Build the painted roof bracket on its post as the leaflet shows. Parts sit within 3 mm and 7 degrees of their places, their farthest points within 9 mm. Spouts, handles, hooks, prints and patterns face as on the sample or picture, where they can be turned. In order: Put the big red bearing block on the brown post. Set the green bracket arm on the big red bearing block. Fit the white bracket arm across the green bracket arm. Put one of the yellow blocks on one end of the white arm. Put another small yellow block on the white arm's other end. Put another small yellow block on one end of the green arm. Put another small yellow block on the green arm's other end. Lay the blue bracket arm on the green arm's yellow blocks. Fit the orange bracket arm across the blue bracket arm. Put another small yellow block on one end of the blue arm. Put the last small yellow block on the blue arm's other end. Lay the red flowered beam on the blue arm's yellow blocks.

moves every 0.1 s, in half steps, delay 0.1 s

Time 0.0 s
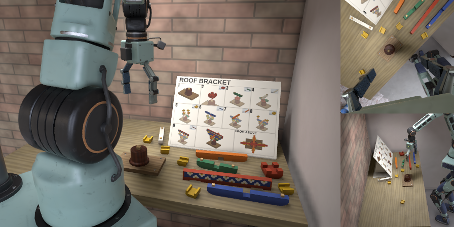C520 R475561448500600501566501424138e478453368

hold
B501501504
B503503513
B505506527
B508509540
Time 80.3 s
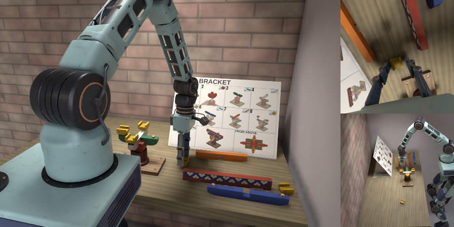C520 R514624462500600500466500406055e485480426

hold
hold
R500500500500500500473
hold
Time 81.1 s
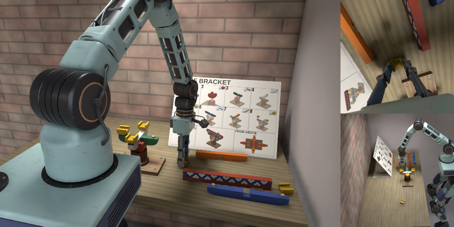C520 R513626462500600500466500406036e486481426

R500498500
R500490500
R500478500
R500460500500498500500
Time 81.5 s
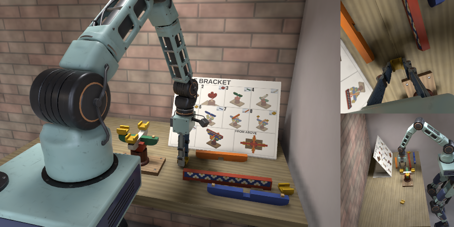C520 R513625462500600500466500406036e486480426

R500442500500496500500
R494422499500496500500
R485410496498494501500
R468412493497494500500
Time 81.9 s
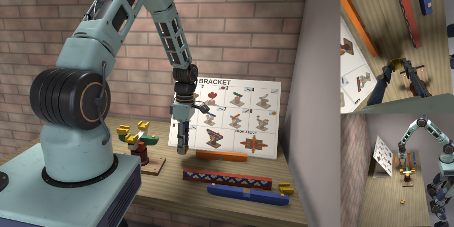C520 R513612462500600501468501405036e482472420

R454418494497494500500
R439430490500494500500
R426442487500494500500
R422456484498494501500
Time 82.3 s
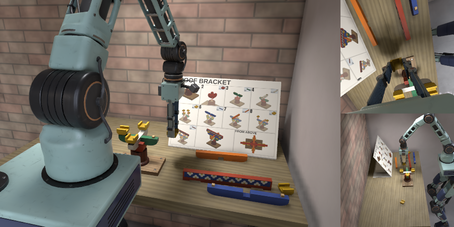C520 R501593460500600501473501404036e471460409

R427468488498496501500
R444486491
R461500494498498501500
R478512496
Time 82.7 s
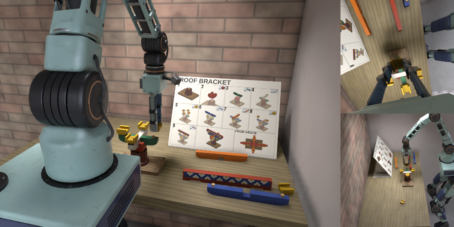C520 R488587458501600500475501403036e463455401

R492518499
hold
hold
R500500500
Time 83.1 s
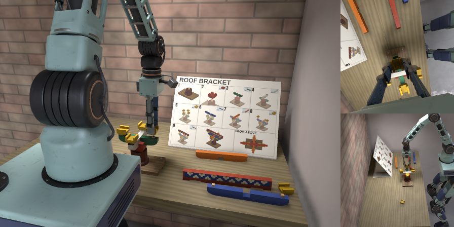C520 R485590457500600500476500403036e463455402

hold
hold
R501504502501502502500
R504510505501502504500
R502514503
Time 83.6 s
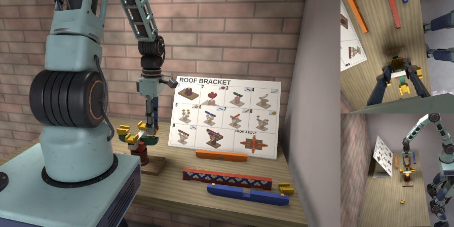C520 R485590457499600500475500403036e463455402

R501514502
R499510498
R500508500
hold
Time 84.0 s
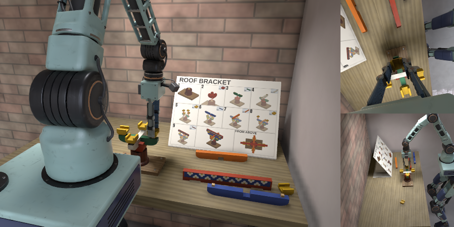C520 R485593458498600500475500403036e464457405

hold
hold
R500500500500500500515
hold
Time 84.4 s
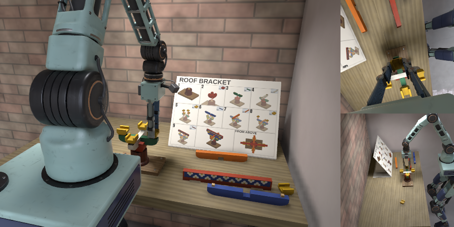C520 R485593458498600500475500403036e464457405

hold
hold
R500498500
R500490500
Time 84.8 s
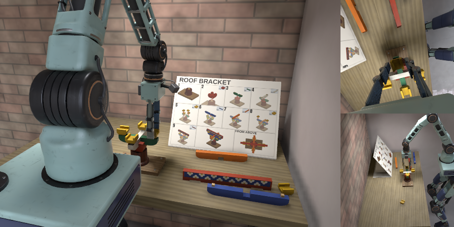C520 R485593458498600500475500403051e464457405

R502478499
R505458496
R510446493500500500488
R526456484
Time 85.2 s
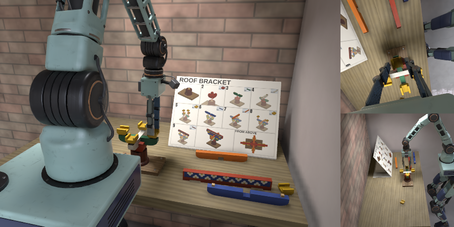C520 R486588458498600500475500403051e463455401

R545476473
R564502462
R576524455
R581534452
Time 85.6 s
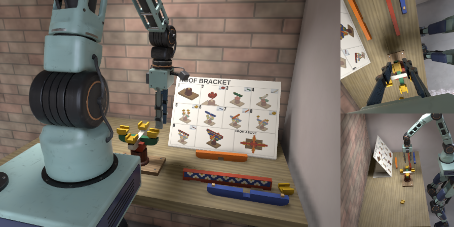C520 R493582453498600501475500403039e465453396

R581536452
R583536450500500497500e548514505
R581536452
R581536449
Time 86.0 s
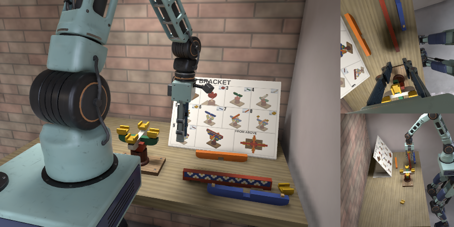C520 R511589442498600500475500403039e475455398

R583536450
R583534450
R583534450
R583536450
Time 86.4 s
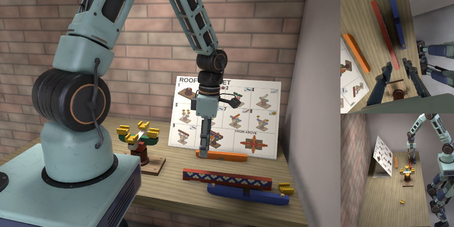C520 R531598430499600500475500403039e487460399

R581536452
R581536452500500497500
R579534453
R565534463
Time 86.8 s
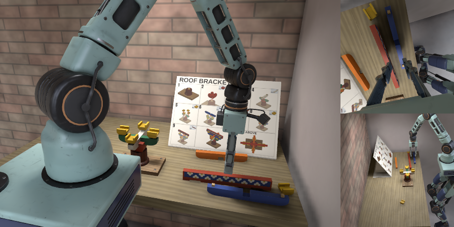C520 R547605420499600500475500403039e501467398

R547536473
R526532484
R510524493
R500512500
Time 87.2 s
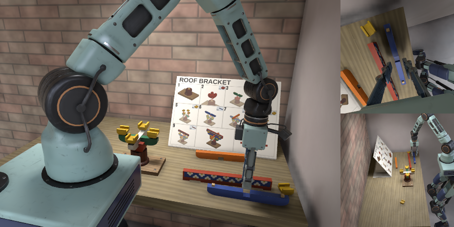C520 R560614412499600500475500403039e510474396

hold
hold
hold
R500504500
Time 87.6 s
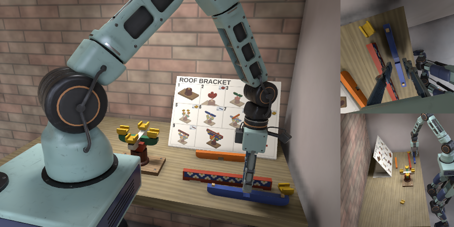C520 R560616412500600500475500403039e511475397

R503512500
R504524499
R505532496
R503534498
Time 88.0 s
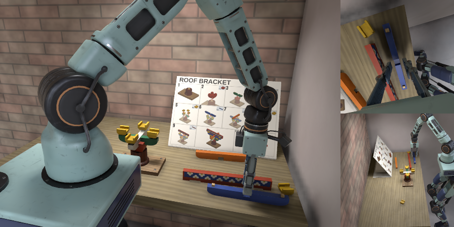C520 R561619412500600500475500403039e513477398

R502534499
R501526502
R501516502
hold
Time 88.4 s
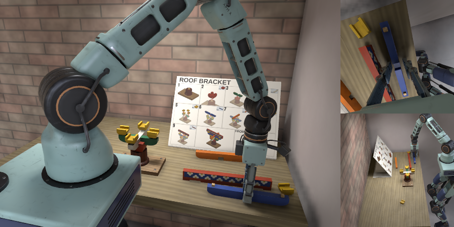C520 R562626412500600500475500403039e516481399

R497502500
hold
R500500500500500500473
hold
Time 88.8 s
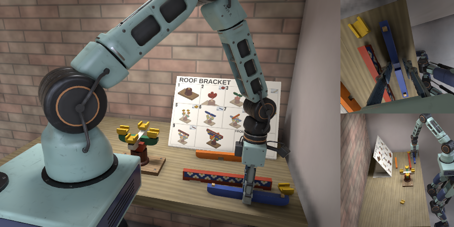C520 R561626412500600500475500403039e517482399

hold
hold
hold
hold
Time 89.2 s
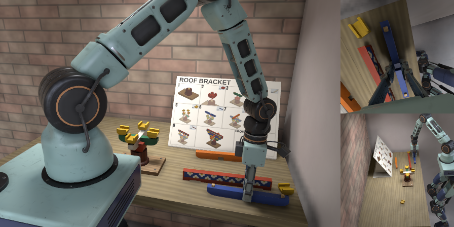C520 R561626412500600500475500403020e517482399

R500494500
R500486500
R500468500
R500446500
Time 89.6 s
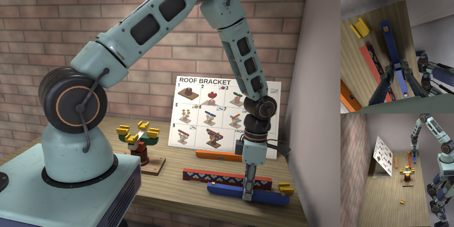C520 R561625412500600500475500403020e516481399

R495424504
R487410507
R472408515
R453416524
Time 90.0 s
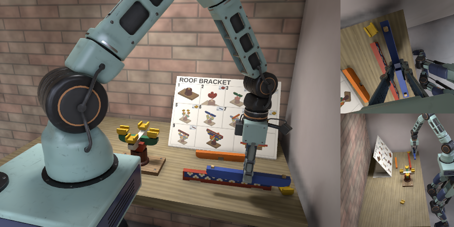C520 R559607413500600500475500403020e507471396

R437434533
R424450542498498501500
R417466545
R412474546
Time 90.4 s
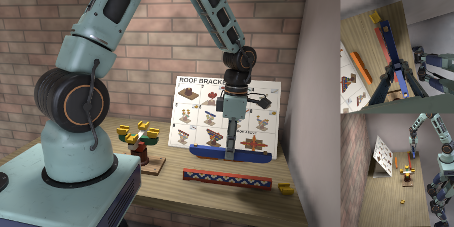C520 R544593421500600500476500403020e492460394

R411478547
R412478549
R413478547
R412476549
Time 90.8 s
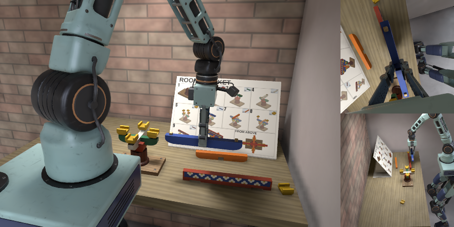C520 R527589430500600500476500403020e479455394

R411478547500500500500
R413478547
R413478547
R412478546
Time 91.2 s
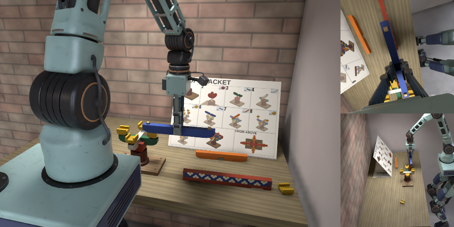C520 R505583442501600500476500403020e469452392

R412478549
R412478549
R415478546
R420480543
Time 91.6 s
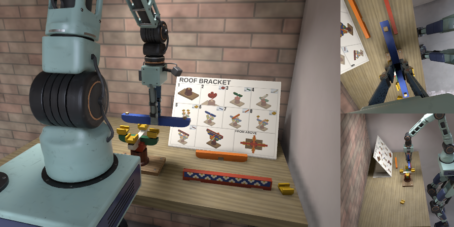C520 R485579453500600500476500403020e462451391

R434492535
R451508528e496506518
R470522517e504508522
R484530509
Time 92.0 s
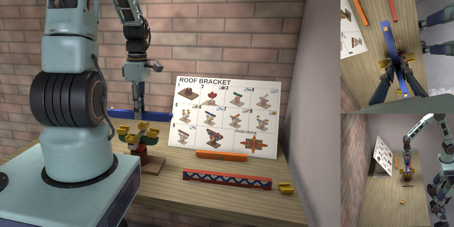C520 R472578460500600500476500403020e459451394

R492530503
R496524501
R498516501
R500508500
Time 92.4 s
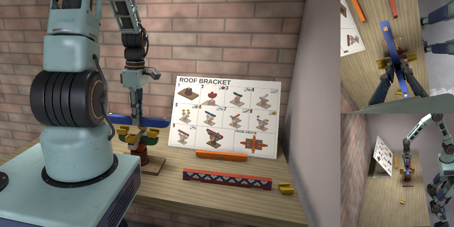C520 R471584461500600500476500403020e459453398

hold
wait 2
R500502500
R501504502
R501510502
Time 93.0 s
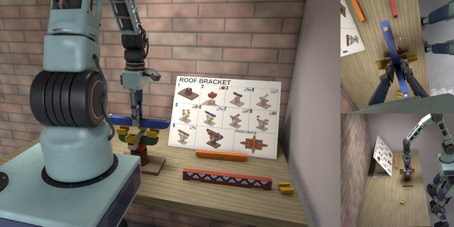C520 R471585461500600500476500403020e459454399

R504514502501500502500
R503518500
R500520500
R498518501
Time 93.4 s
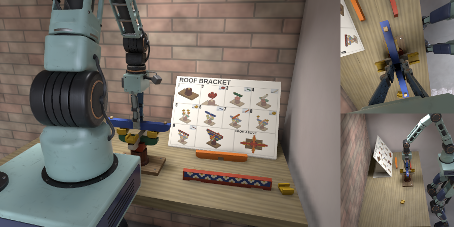C520 R471587461499600501476500403020e460455401

R500516500
R500514500
R500514500
R500512500
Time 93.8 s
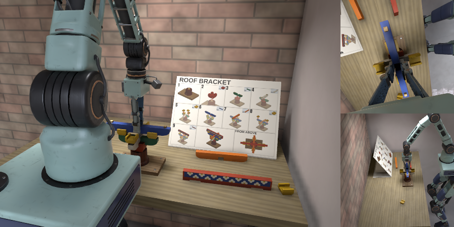C520 R471592461499600501476501403020e460456404

R500512500
R500514500
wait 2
R500506500
R500502500500500500515
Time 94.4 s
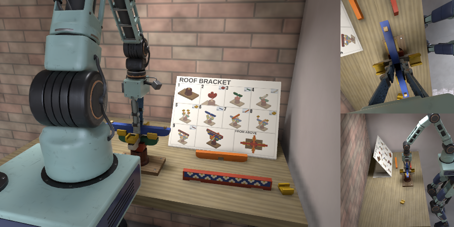C520 R471592461499600501476501403020e460456404

R500500500
hold
hold
R500498500
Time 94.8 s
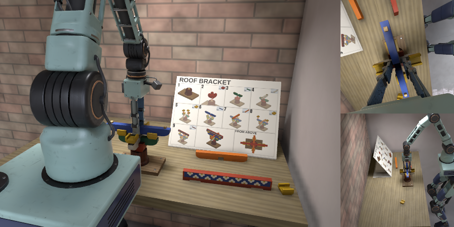C520 R471592461499600501476501403035e460456404

R500490500
R500480500
R504460502
R510446507500498500504
